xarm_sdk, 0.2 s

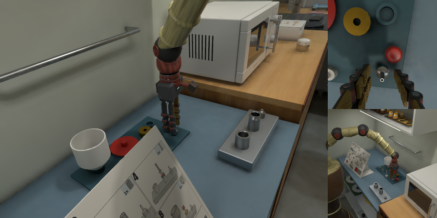R 570 -473 53, 0 0 -100, -12 -99 0, 44. Base. Camera 339 135 524, 34 -78 -53, -93 -35 -8
arm.set_servo_cartesian([570.1, -472.9, 52.7, -179.9, 0.1, -6.7])
arm.set_gripper_position(283)
base.move(0.0, 0.0, 0.0)

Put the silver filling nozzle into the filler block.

arm.set_servo_cartesian([570.4, -471.9, 33.5, -180.1, -0.1, -6.7])
